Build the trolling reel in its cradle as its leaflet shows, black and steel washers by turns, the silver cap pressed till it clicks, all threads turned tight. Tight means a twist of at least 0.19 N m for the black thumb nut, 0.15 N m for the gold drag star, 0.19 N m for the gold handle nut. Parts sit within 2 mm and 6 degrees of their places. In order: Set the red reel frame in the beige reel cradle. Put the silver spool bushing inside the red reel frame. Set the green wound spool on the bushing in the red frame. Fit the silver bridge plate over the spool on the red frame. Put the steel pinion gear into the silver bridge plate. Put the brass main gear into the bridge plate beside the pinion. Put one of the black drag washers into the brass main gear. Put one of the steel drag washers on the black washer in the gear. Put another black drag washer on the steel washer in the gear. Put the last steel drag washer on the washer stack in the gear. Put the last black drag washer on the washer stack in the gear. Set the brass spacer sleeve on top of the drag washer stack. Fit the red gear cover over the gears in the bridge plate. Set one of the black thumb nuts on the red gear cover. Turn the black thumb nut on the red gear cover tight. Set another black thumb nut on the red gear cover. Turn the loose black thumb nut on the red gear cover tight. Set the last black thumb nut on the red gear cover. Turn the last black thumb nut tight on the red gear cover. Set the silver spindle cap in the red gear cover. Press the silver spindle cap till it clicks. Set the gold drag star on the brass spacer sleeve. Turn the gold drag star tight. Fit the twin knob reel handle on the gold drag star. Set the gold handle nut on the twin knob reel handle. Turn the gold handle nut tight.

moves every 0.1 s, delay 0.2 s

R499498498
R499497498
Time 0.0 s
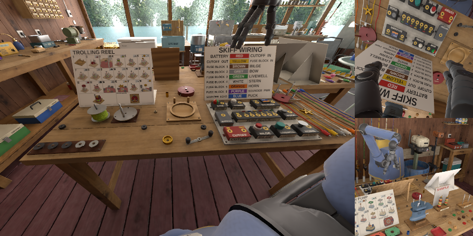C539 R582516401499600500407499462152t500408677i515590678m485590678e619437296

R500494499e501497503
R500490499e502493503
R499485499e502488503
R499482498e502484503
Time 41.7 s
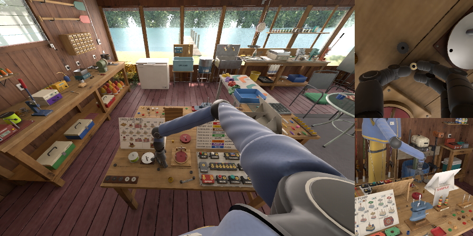C539 R468733384500600500437500578008t500482659i515515660m485510660e563597388

Rt500501500i500499500m500499500
Rt500502499i500498499m500498500
Rt500503498
Ri500497498m500498499
hold
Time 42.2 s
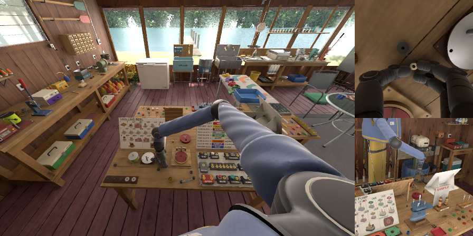C539 R468733384500600500437500578006t500483659i515515660m485509660e563597388

Rt500503499
hold
R499499499
hold
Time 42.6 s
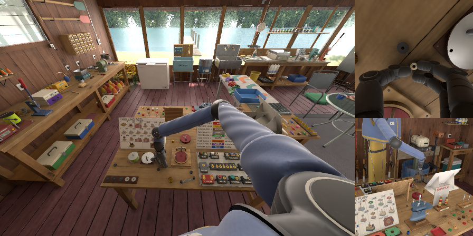C539 R468733384500600500437500578005t500483658i515515660m485507659e563597388

hold
R500492499
R501482499
R504465501500498500500
R510451504500495500500e517469507
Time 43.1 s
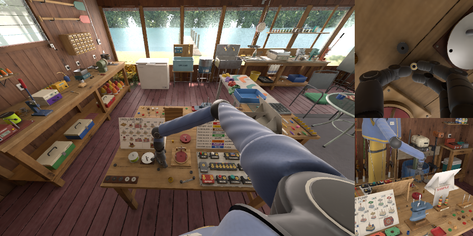C539 R468733384500600500437500578005t500484659i515515660m485507659e563597388

R526442512500488500500e533459506
R544442518500479499500e548456502
R558447524500471499500e558455497
R562454526499466499500e558456493
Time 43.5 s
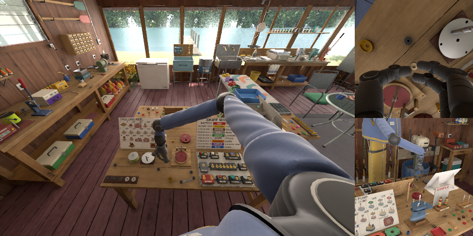C539 R473715386500600501431499572005t500484659i515515660m485507659e572585390

R561470526499467499500
R554486523500472499500
R538503515500482499500
R520513508500491499500
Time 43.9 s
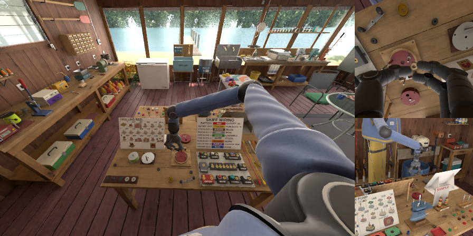C539 R497697397499600501406499535005t500484659i515515660m485507659e595568388

R507528502e499513499
R501541500e491521501
R500546498e488526501
R500544498e492527499
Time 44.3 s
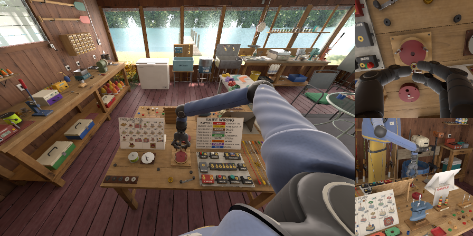C539 R507703402500600500402500519005t500484659i515515660m485507659e602569385

R500531499e493520499
R501519498
R500510498
R500507498
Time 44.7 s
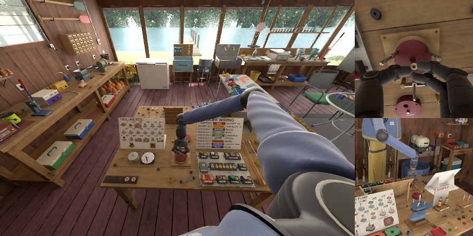C539 R508721402500600500402500519005t500484659i515515660m485507659e598578385

R499504499
R499503499
R499502499
R500501499
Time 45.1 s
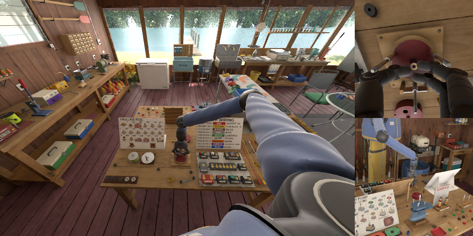C539 R508724402500600500402500519005t500484659i515515660m485507659e598581385

R500500499
hold
hold
hold
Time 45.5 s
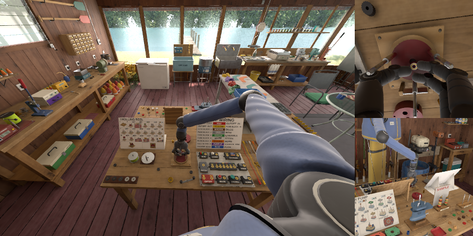C539 R508726402500600500402500519005t500484659i515515660m485507659e597581385

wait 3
R500500497
R501501495
R501501495
R501501496
R500502498
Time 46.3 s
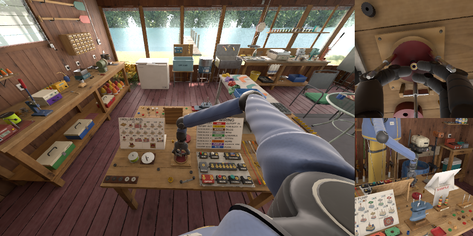C539 R508726401500600501402500519005t500484659i515515660m485507659e598582385

R500502498
R499501499
R499500499
R499500499
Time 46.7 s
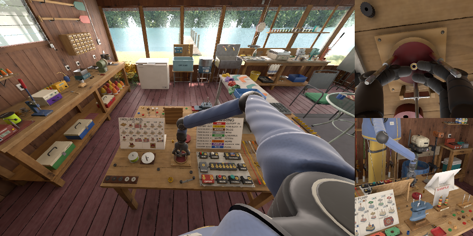C539 R508728400500600500402500519005t500484659i515515660m485507659e598583384

hold
hold
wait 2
R500499499t500506497i500493497m500496499
Rt500512493i500488494m500492496
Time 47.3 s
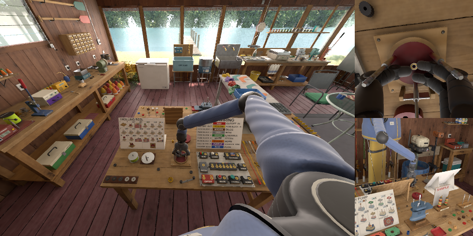C539 R508728400500600501402500519005t500484659i515515660m485507659e598583384

R500500499t500516490i500484492m500489494
Rt500512492i500487493m500494496
Rt500503498i500495497m500502501
R499498499t500497501i500499499m500506503
